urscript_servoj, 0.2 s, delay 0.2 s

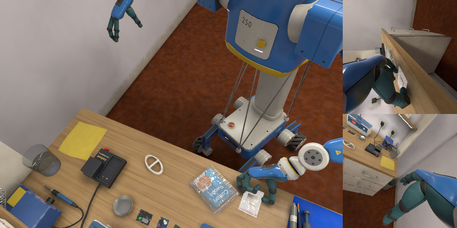R joints -7 85 32 130 81 -82 36, 430 -368 247, 0 0 -100, 100 0 0, 96, tips 15 -12 123, 21 106 124, 4 106 125. L joints -4 90 -32 125 6 -16 11, 477 345 1, 64 29 -71, -41 91 0, 30, tips 15 -16 107, 16 -79 108, 6 -44 72. Torso joints 508. Base. Camera 718 428 769, -26 -54 -80, -79 60 -15
servoj([-0.1213, 1.4897, 0.5581, 2.2729, 1.4130, -1.4394, 0.6323]) # right
rq_move(0) # right
set_thumb([0.015, -0.012, 0.123]) # right
set_index([0.021, 0.106, 0.124]) # right
set_middle([0.004, 0.106, 0.125]) # right
servoj([-0.0644, 1.5623, -0.5508, 2.1866, 0.1085, -0.2874, 0.1979]) # left
rq_move(174) # left
set_thumb([0.015, -0.016, 0.107]) # left
set_index([0.016, -0.079, 0.108]) # left
set_middle([0.006, -0.044, 0.072]) # left
set_torso([0.508])
set_base([0.000, 0.000, 0.0000])

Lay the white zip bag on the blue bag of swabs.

servoj([-0.1197, 1.4918, 0.5568, 2.2722, 1.4140, -1.4390, 0.6330]) # right
servoj([-0.0595, 1.5745, -0.5488, 2.1909, 0.1181, -0.2869, 0.2017]) # left
rq_move(214) # left
set_thumb([0.016, -0.024, 0.106]) # left
set_index([0.017, -0.070, 0.106]) # left
set_middle([0.006, -0.044, 0.067]) # left
set_base([0.000, 0.000, -0.0003])
